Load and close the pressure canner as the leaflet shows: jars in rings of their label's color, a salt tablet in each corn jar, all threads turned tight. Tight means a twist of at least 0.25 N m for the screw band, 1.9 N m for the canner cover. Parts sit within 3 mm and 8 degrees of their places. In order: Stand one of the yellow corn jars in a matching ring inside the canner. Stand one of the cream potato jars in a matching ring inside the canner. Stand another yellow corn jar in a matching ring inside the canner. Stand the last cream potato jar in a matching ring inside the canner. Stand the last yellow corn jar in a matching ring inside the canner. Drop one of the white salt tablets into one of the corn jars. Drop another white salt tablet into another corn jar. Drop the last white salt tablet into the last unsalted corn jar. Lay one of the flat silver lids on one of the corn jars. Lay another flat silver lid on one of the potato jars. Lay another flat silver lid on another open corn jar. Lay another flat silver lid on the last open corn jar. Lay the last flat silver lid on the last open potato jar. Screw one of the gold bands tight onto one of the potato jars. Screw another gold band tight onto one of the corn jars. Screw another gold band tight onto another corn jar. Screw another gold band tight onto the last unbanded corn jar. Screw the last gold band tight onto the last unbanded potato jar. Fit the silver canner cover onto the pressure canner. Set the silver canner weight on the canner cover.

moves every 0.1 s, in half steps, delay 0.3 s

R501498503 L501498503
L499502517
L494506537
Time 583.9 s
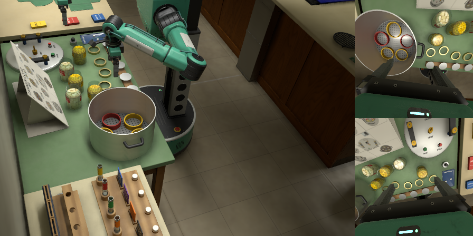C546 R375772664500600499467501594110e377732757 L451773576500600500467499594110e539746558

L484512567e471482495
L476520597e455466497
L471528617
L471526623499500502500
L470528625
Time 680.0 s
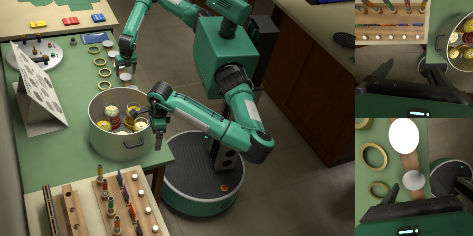C546 R457844650499600499591501542084e484757734 L505771476500600500478499597110e591737447

R501526503
R502522501
R502510501
hold
R502498501499500502479
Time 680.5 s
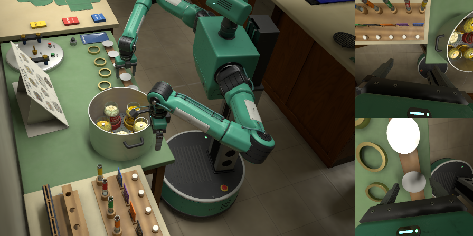C546 R457847650500600500591501542084e483758734 L505771476500600500478499597110e591737447

hold
R502498501500500500500
hold
R500496500
R503478495500504500496
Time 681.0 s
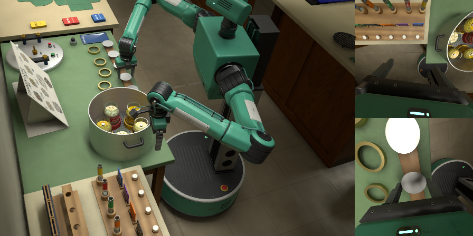C546 R457848650499600499591501542067e483759733 L505771476500600500478499597110e591737447

R505454485500508500500
R511430459500510500500e482472478
R518416433500512500500e465460457
R521412413502512501500
R524416403500512500500
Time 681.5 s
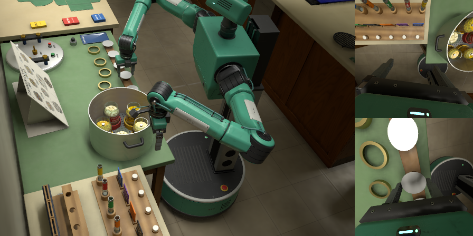C546 R458841648499600499593501538067e483757733 L505771476500600500478500597110e591737447

R525426399500512500500
R524426398500512500500
R524428398498512499500e458456405
R524428398498512499500
R526432397500512500500
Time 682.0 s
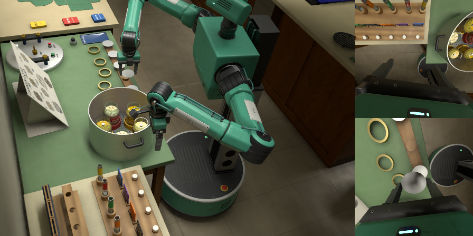C546 R463820623499600500596501527067e471747716 L505771476500600500478500597110e591737447

R526440393500512500500
R525456386497514501500e480470382
R527470382497516501500e486478374
R528476380500516500500e492484377
R528486385500514500500e499490380
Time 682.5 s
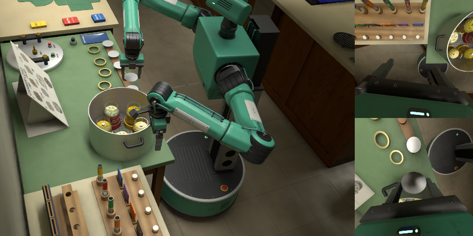C546 R470802594499600500599501516067e462736689 L505771476500600500478499597110e592737447

R521532413497510501500
R513578444
R505586476
R503564495
R501532503
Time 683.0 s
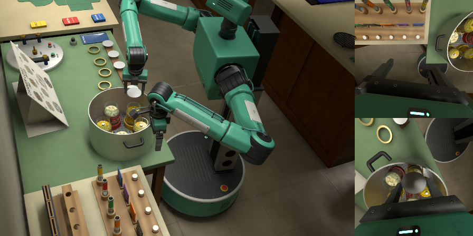C546 R477803565499600500600501504067e461733658 L506771476500600501478499597110e591737447

R503508504500500500500
hold
hold
hold
hold
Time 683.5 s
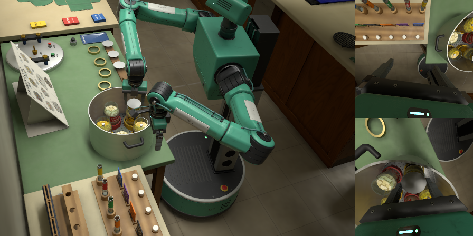C546 R477815563500600499600500504067e460741653 L506771476500600500478499597110e591737447

hold
R500498504
hold
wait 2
R504516502
R502530501
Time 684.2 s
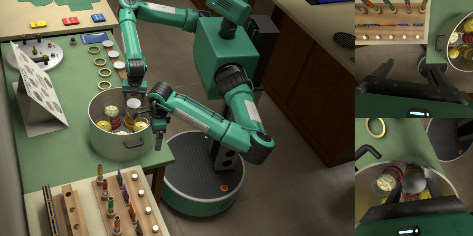C546 R477815564500600499600500504067e459741653 L505771476500600501478499597110e591737447

R501524503
R501510503500500500512
hold
hold
hold
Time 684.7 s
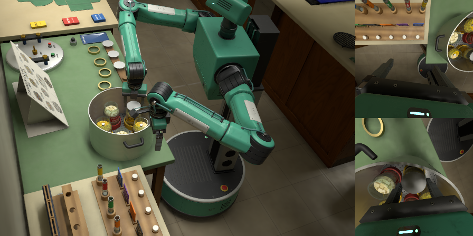C546 R477820563500600500600500504067e459743653 L505771476500600501478499597110e591737447

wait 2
R500474504
R500446509
R494418531500498500500
R487406556500496500505e505448564
R477432591500496500500e505462593
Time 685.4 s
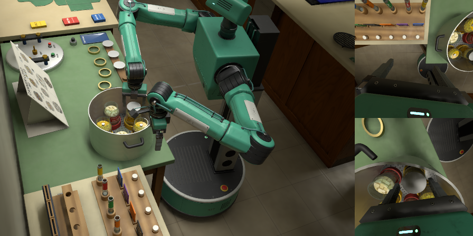C546 R477818564500600500600500504079e459742653 L505771476500600501478499597110e591737447

R471472617500496500500e505488615
R468508629500496500500e508514623
R467526626500494500500e514522624
R469540622e521526614
R469546618
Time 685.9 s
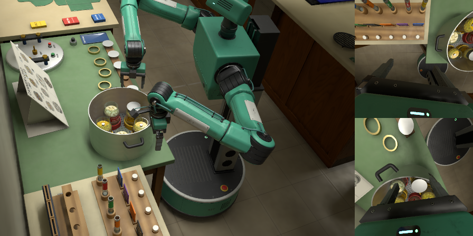C546 R472801581499600499600501507084e460733673 L506771476500600501478499597110e591737447

R469548618501498498500
R470550621500496500500
R471550619502496501500
R469550618502496501500e553530594
R469550618500496500500e558526587
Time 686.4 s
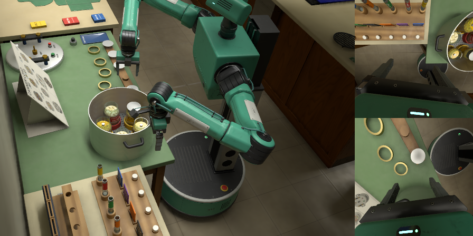C546 R463811614500600499600501510084e467741706 L506771476500600501478499597110e592737447

R469550618500496500500e563526583
R469550618e562528571
R469550618502498501500e562526565
R470554616500496500500
R472558606
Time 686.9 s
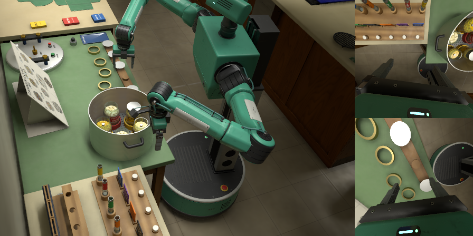C546 R454825645499600499599501514084e482749732 L505771476500600501478499597110e592737447

R479552577502498501500
R489544546501498503500
R495524520
R499506506
hold
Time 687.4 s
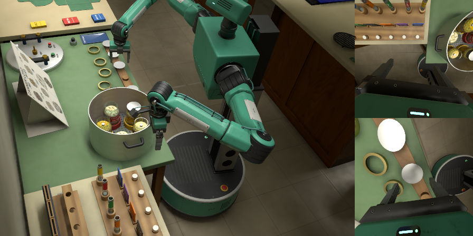C546 R446840674500600500599500516084e497756746 L505771476500600500478500597110e591738447

R503498499
hold
hold
R501498498
R502498496
hold
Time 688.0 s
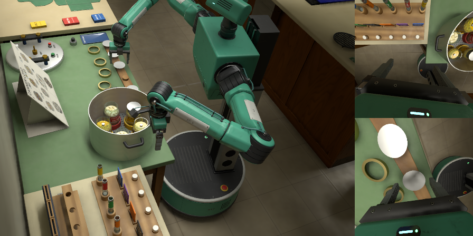C546 R445844676499600500599501517084e498757747 L505771476500600500478500597110e591737447

hold
hold
R502514501
R502526501
R502522501
R502508501
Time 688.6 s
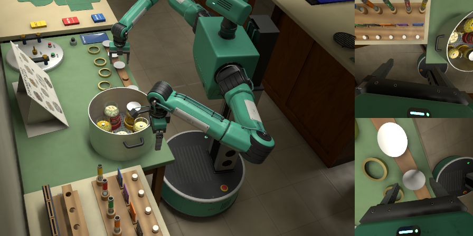C546 R445844676499600500599501517084e497757746 L505771476500600500478500597110e591738447

hold
R502498501500500500479
hold
hold
hold
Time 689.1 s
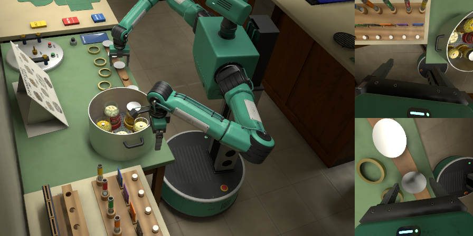C546 R445848676499600500599501517084e497758746 L505771476500600500478500597110e591738447

R502496501
R503480495
R503460484e493484492
R504438453e476476480
R505428423e457472464
R504432402
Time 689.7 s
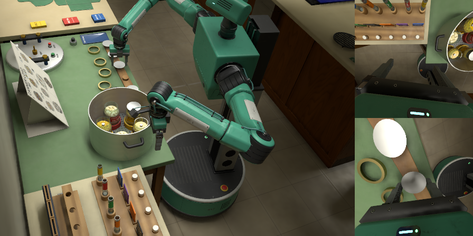C546 R445846675499600500599501517066e497758746 L505771476500600500478500597110e591738447

R504438393500498500500
R507446391
R507448391e436472421
R506448390
R506446390
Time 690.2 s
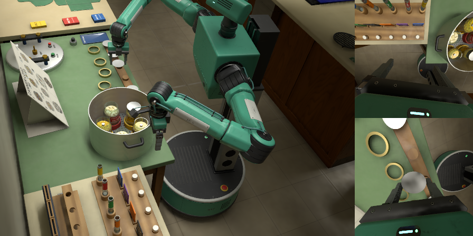C546 R446830654499600500598501517066e486751736 L505771476500600500478499597110e592737447

R506446390
R507450391e453470403
R506450390e459468399
R506448390e465470395
R506448390
